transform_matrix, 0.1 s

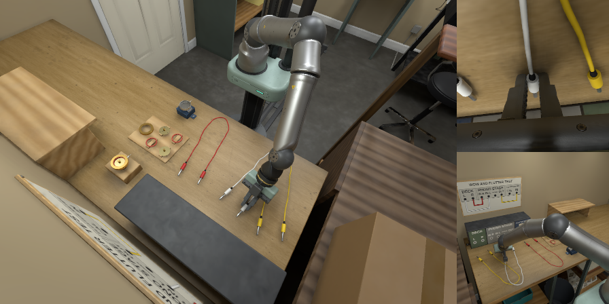R 655 353 16, 57 -8 -82, 14 99 0, 13. Base. Camera 895 378 742, -45 -24 -86, -55 83 6
matrix: -0.810 0.139 0.569 0.655 0.115 0.990 -0.078 0.353 -0.574 0.002 -0.819 0.016; gripper: 0.013
base: 0.000 0.000 0.000

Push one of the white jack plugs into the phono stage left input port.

matrix: -0.810 0.139 0.569 0.655 0.115 0.990 -0.078 0.353 -0.575 0.002 -0.818 0.016; gripper: 0.000
